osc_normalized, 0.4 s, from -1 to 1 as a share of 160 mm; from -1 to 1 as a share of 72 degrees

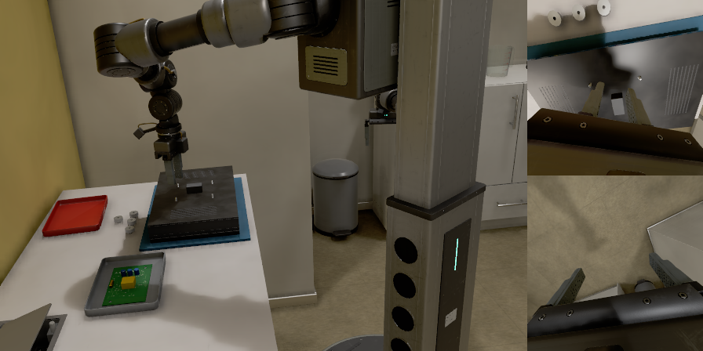R 425 -503 24, 0 0 -100, 74 68 0, 110. L 512 307 110, 0 0 -100, 56 -83 0, 38. Base. Camera -717 955 645, 73 -57 -37, -63 -77 -6

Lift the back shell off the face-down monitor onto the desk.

[0.000, 0.000, 0.000, 0.000, 0.000, 0.000, -1.00, -0.136, -0.205, 0.004, 0.002, -0.002, 0.236, 0.32, 0.000, 0.000, 0.000]
